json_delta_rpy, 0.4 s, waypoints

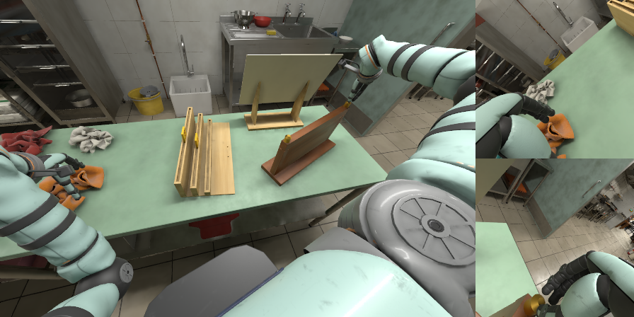R 409 -741 248, 0 0 -100, 13 -99 1, 9, tips 13 28 104, 20 50 105, 6 48 105. L 486 199 206, -1 0 -100, -100 0 1, 81, tips 13 10 103, 18 -89 104, 3 -90 105. Base. Head -29 46. Camera 121 -41 575, 53 -33 -78, -48 -88 5

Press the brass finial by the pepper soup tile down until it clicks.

{"right": {"position": {"x": 0.3, "y": 0.7, "z": -7.1}, "rotation": {"roll": 0.3, "pitch": 0.3, "yaw": 0.0}, "grip": 0.00, "thumb": {"thumb_x": 0.1, "thumb_y": 6.4, "thumb_z": 0.0}, "index": {"index_x": 0.1, "index_y": -8.1, "index_z": 0.1}, "middle": {"middle_x": 0.0, "middle_y": -5.1, "middle_z": 0.0}}, "left": {"position": {"x": -0.1, "y": 0.5, "z": -0.1}, "rotation": {"roll": -0.1, "pitch": -0.7, "yaw": -0.1}}, "base": {"forward": 0.4, "left": 0.0, "turn_left": 0.0}}
